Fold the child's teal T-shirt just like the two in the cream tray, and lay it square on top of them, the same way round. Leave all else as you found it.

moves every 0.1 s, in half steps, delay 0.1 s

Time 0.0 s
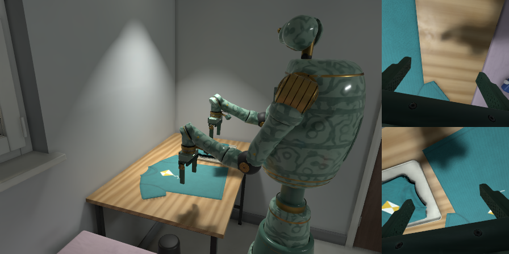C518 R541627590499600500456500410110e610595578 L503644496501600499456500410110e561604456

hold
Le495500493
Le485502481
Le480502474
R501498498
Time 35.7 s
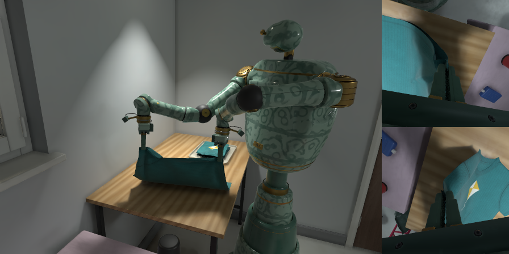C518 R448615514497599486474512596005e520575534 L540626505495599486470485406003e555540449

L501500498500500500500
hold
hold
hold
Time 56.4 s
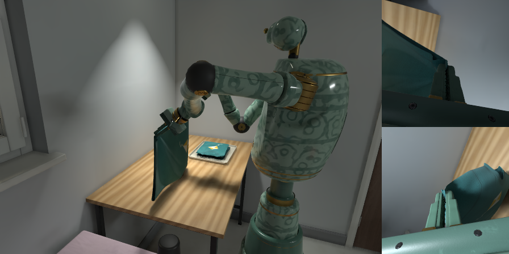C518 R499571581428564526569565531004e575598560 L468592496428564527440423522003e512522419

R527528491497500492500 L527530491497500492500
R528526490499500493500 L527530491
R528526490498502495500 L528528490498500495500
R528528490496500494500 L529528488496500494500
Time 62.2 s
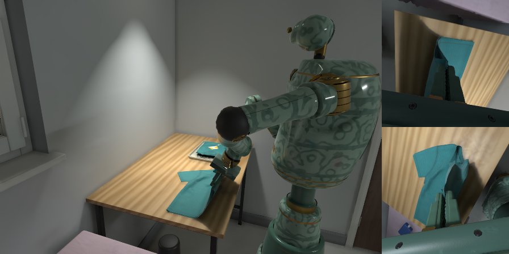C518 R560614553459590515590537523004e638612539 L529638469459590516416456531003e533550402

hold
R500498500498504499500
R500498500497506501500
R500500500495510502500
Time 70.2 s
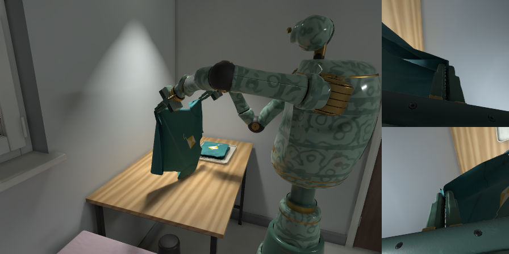C518 R517569599434560545555580474004e593596558 L464570522434560545450420534003e529522433

R484462514504502506500 L480460517504500506500
R483462516504502506500 L479458519504502506500
R481460515505500507500 L480456517505502507500
R482460513505500507500 L481456515505500507500
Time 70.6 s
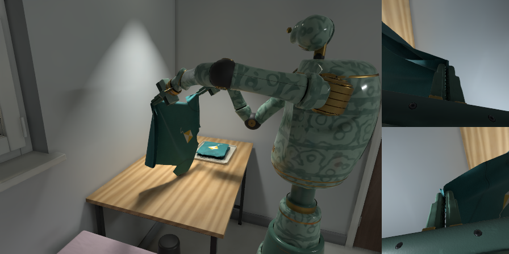C518 R514562602432556547551583475004e588591559 L460562526432556547454417532003e530520437

R483460511504500506500 L480456512505500507500
R482458513504502506500e481474515 L481456515504502506500
R481456515504502506500 L481456515504502506500
R482458513504500506500 L481458515504500506500
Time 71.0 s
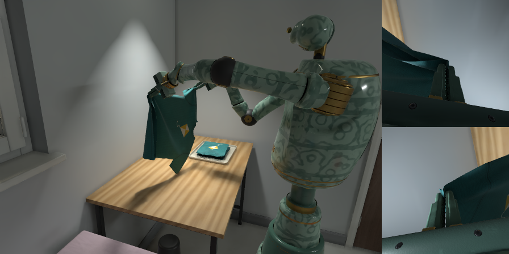C518 R510553605430552549547585478004e584586561 L455553529430552549458414530003e531519440

R486462511504500505500 L483462511504500506500
R486468509504502505500 L486468509504500505500
R490476506 L490476506
R494482504503500504500 L494482504503500504500
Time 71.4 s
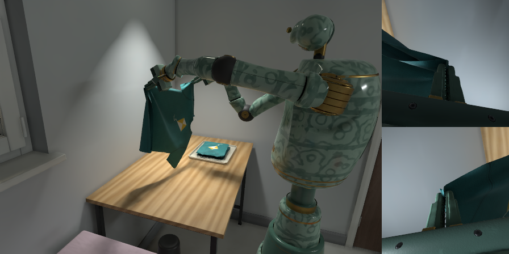C518 R506546608428548551544587480004e580581563 L452546532428548550461412528003e532518444

hold
hold
hold
L500498500
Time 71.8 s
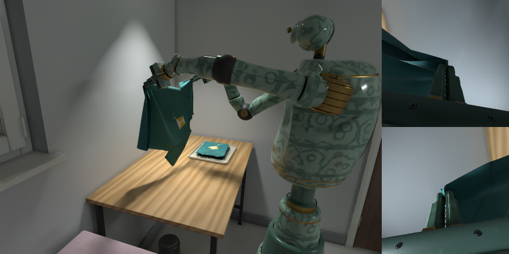C518 R505544608428546551543588480004e579580563 L451543532428547551462412527003e533518445

hold
hold
hold
hold
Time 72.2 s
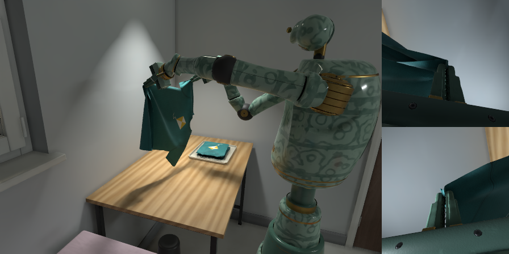C518 R505544608428546551543588481004e579580563 L450543532428547551462412527003e533518446

hold
hold
hold
hold
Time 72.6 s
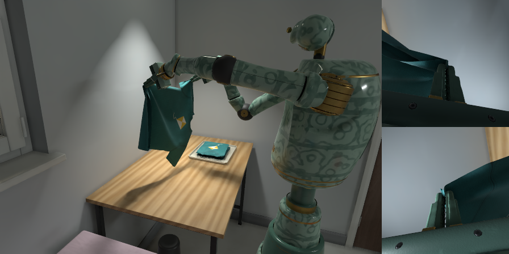C518 R505544608428546551543588481004e579580563 L450543532428547551462412527003e533518446

hold
hold
hold
hold
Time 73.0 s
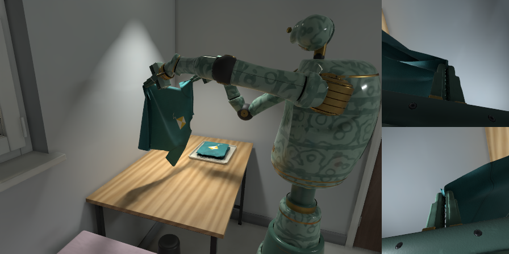C518 R505544608428546551543588481004e579580563 L450543532428547551462412527003e533518446

hold
hold
R498498499 L501500498500502500500
R496496500500498500500 L500500496500504500500
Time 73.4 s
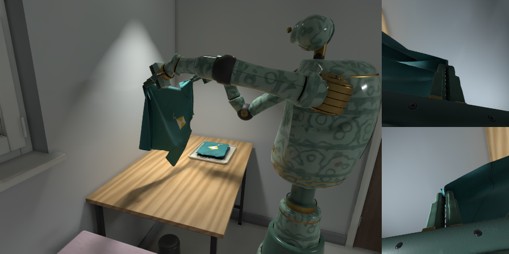C518 R505544608428546551543588481004e579580563 L450543532428547551462412527003e533518446

R492496498 L497502492500508500500
R490496497500498500500 L497504492500510500500
R486494497500496500500 L496508491500512500500
R484492496500494500500 L496508491502514501500
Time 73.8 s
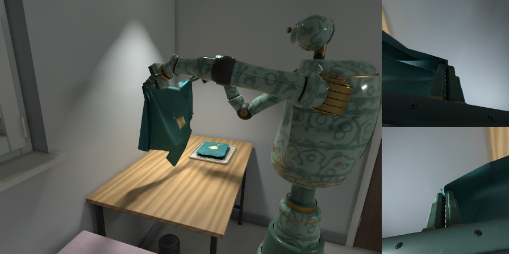C518 R503543608427547550543588481004e578579563 L450544531430547554463412529003e532519444

R483492498 L495510488500514500500
R483494498500496500500 L495508488500514500500
R484494496500494500500 L495508488500514500500
R484494496 L495508488502514501500
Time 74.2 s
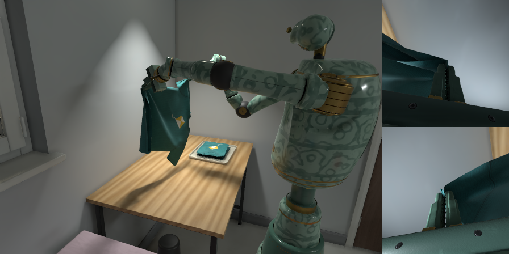C518 R499542608426547548544588482004e576577563 L449546529436547561466412533003e531522440

R485494499499496502500 L497506489501512503500
R487494498499496502500 L498506490499510502500
R492496498 L499504493500508500500
R496496500 L498502495500506500500
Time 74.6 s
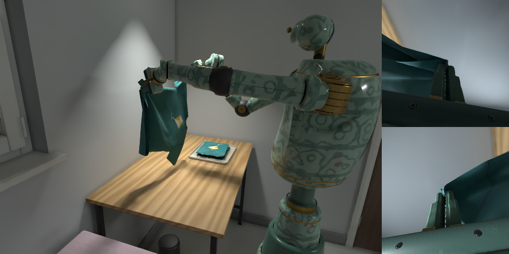C518 R496541607424547545544588483004e575575562 L448548527441547566469412535003e530526438

L499502497
hold
hold
hold
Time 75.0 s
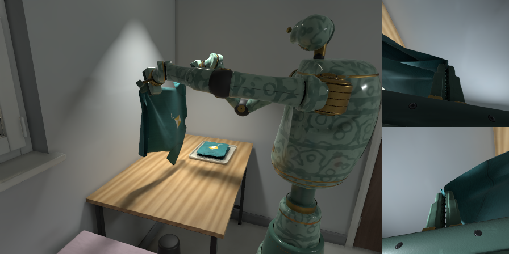C518 R495541607424547545544588484004e575574562 L447549526443547568470412536003e529527438

hold
hold
hold
hold
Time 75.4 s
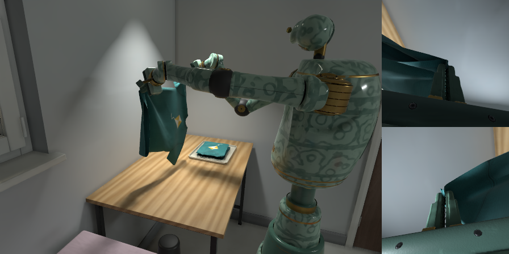C518 R495541607424547545544588484004e575574562 L447549526443547568470412536003e529527438

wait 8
B502500500
B505499500
B510498500
B514497500
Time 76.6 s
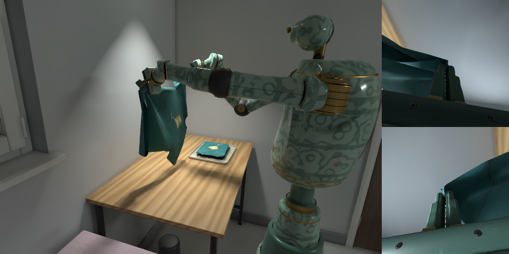C518 R494541607424546545544588484004e574574562 L447549527443547568470412536003e529527438

B518497500
B520496500
B522496500
B522496500
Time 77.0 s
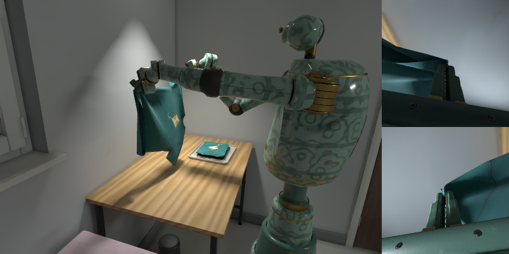C518 R487541611424547545544588484004e567574565 L439549530443547568470412536003e522527441

B521496500
B518496500
B515497500
B511498500
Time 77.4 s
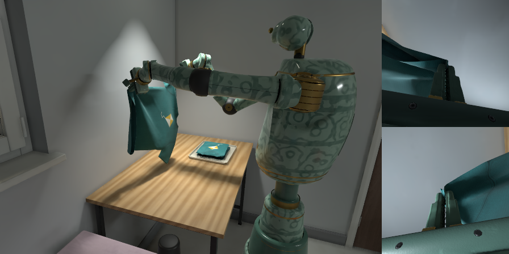C518 R479541615424547545544588483004e560574569 L431549534443547568470412536003e514527445

B506499500
hold
hold
hold
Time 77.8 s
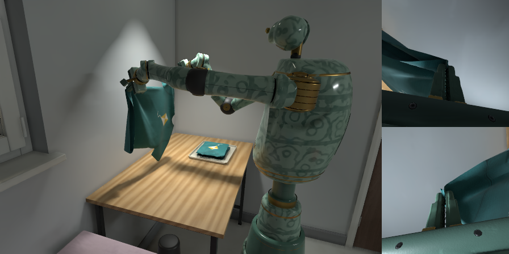C518 R477541616424547545544588483004e557574571 L429549535443547568470412536003e512527447

hold
hold
hold
hold
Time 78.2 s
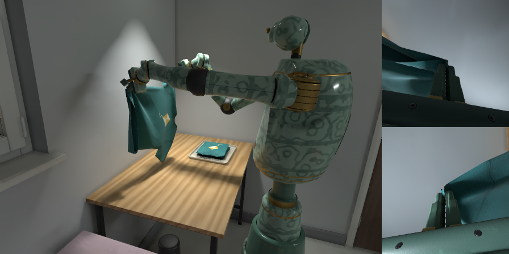C518 R477541616424547545544588483004e557574571 L430549535443547568470412536003e512527447

hold
hold
hold
R503504499 L503504499
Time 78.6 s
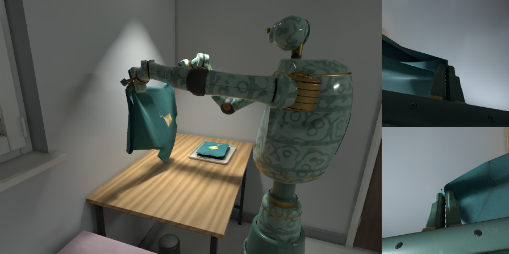C518 R477541616424547545544588483004e557574571 L430549535443547568470412536003e512527447

R505510498499500497500 L505510498498500499500
R506516496 L506516496
R508522497499500497500 L509520496496500498500
R512526495497500496500 L513526493497502496500
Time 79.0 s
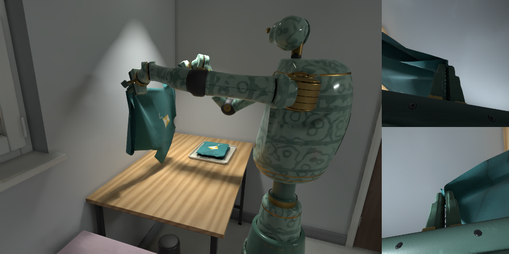C518 R478544615424548545545587483004e557575570 L430551535444548567469412537003e512528446

R515528492498500495500 L518528491497502496500
R519526489498500495500 L522528489496500495500
R523524487498500495500 L523524485495500497500
R526520484497500496500 L526520484495500497500
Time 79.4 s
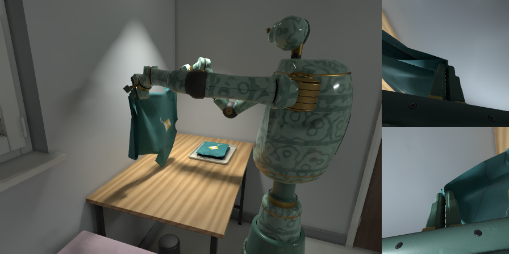C518 R481549614426551544548586482004e560579569 L434557533445551566467414539003e511529442

R529520483497500496500 L529520483
R531520482496500495500e520520506 L531520482496500495500
R531520482496500494500 L531520482496502495500
R531520482498500495500 L531518482495502497500
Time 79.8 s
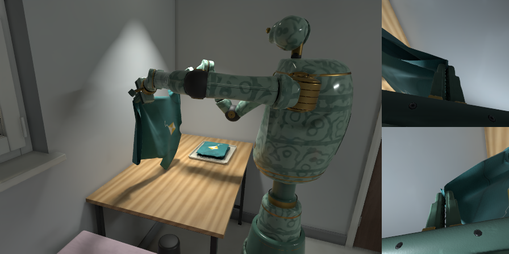C518 R487554610428554543551584480004e563584569 L440562529446555564465416542003e510528436

R530520482497500496500 L530520482495500497500e501492471
R528520481496500495500 L529520483496500495500e501494476
R528522485496500494500 L527524482e500498478
R526522484 L528522485495500497500
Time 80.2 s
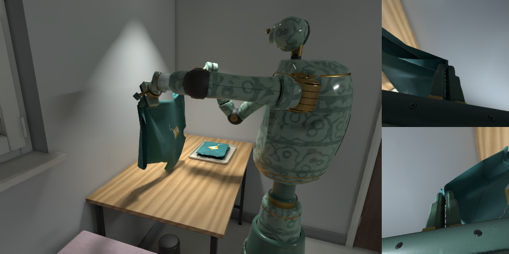C518 R493558607430558542554581478004e567588569 L446566526448558563463418544003e510527430

R526522484498500495500 L526522484495500497500
R528524485496500494500 L528522485496500495500
R527524487 L526524484496502495500
R525522486497500496500 L525524486495502497500
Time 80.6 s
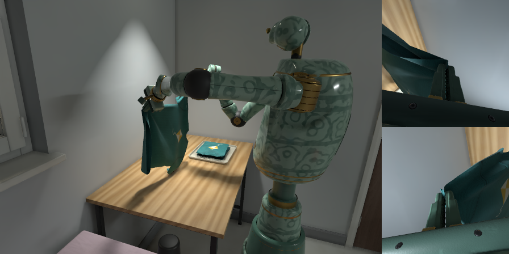C518 R498564604432561540557579477004e571592569 L451571523449561561461421546003e511527426

R526524484496500494500 L526526484495500497500
R526524484 L526524484497500496500
R526524484497500496500 L526524484496500495500
R526524484496500495500e527514505 L526524484
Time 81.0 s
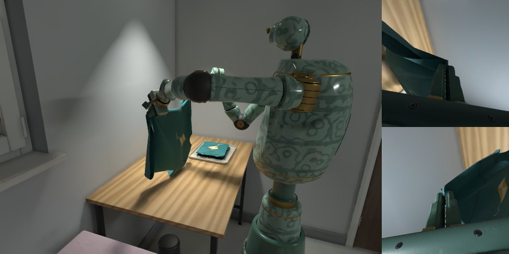C518 R503568601433563539559577476004e576596568 L456576520450563560460422549003e511528422

R525524486496500494500 L526524484495500497500
R525524486496500494500 L525526486496500495500
R525524486 L525524486496500495500
R525524486497500496500 L525524486496500495500
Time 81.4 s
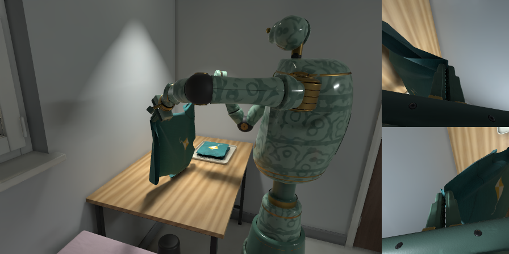C518 R509574597436567538562574474004e581599568 L461582517452567557457425551003e511530419

R526526484496500494500 L526526484495502497500
R525526486496500494500 L526526484495502497500
R525526486498500495500 L525526486496500495500
R525526486498500495500 L525526486496500495500
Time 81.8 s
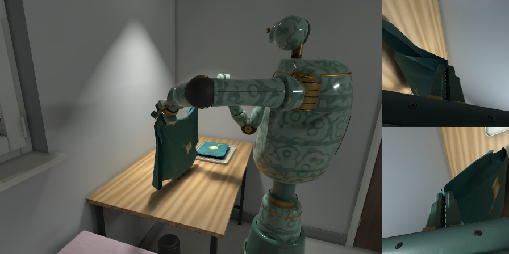C518 R514580595438570536564572472004e586602567 L466587513454569555456428554003e512531416

R525524486497500496500 L525526486496500495500
R525524486496500494500 L525526486494498495500
R525526486495500493500e526508507 L525526486494496495500
R524528488495500493500 L523526485492494494500
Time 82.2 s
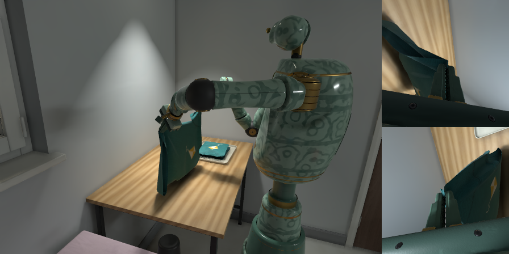C518 R518584592440572535566569471004e592605565 L471592511456572553453431555003e512533414

R524528488496500491500 L525526486492494494500
R523526485494500490500 L525526486492494494500
R525526486494500490500 L525528486493494492500
R525528486496500491500 L523528487493494492500
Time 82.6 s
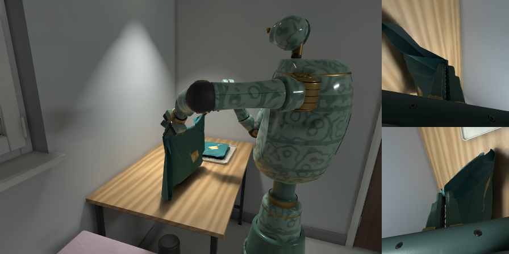C518 R523590589445577533570564469004e597606566 L476598508457577547448436557003e512534414

R525528486496500491500 L523528485492494494500
R523528485496500491500 L525528486492494494500
R525528486496500491500 L525528486493494492500
R524528488493500492500 L523528487493494492500
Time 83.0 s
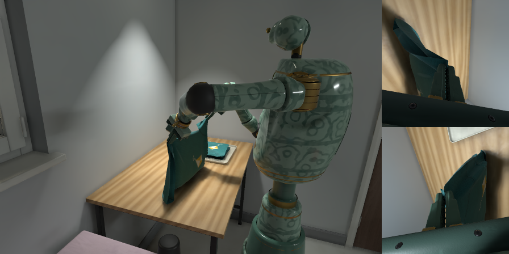C518 R528596586450581530574558467004e602608566 L481604505459581542443442557003e512536415

R523528487493500492500 L523528487492494494500
R523528487496500491500e523504503 L523528485492494494500
R523526487496500491500e524504506 L523528485493494492500
R522524489495500493500e521504502 L522524489495494493500
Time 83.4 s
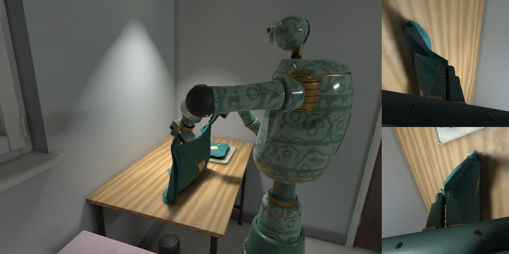C518 R533602583455585527578552465004e607609565 L485610502461585536437447558003e512538416

R516520490496500494500e517504498 L518520491494496495500
R513516493496500494500 L513514493496496495500
R509510496 L509510496
R506506496 L505506498498498499500
